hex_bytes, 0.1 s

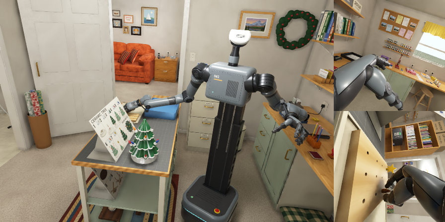R -316 790 1702, -58 69 45, -74 -20 -64, 6, tips 16 29 124, 25 60 125, 6 44 75, -13 40 67. L 606 498 899, -75 46 -48, -43 22 88, 96, tips 17 13 122, 29 -106 123, 6 -107 125, -18 -107 121. Base. Camera 836, 2 41 91, 100 -5 0

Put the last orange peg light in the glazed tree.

80A7FD807800800800FFF7FA811800800800800800800800800800800800800800800800800000800800800800800800800800800800800800800800800
